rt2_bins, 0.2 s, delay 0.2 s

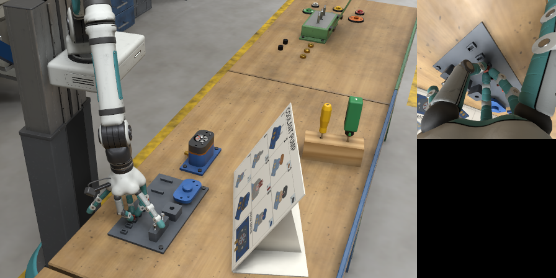R 365 -414 36, 14 -2 -99, 12 99 0, 9, tips 0 -12 147, 112 -36 129, 8 10 147, -8 10 147, -113 -37 129. Base. Camera 853 -1444 1020, -22 81 -55, 96 28 3

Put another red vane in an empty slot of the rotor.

0 128 128 128 128 128 128 249 128 128 128 128 128 128 128 128 129 129 127 128 128 128 128 128 128 128
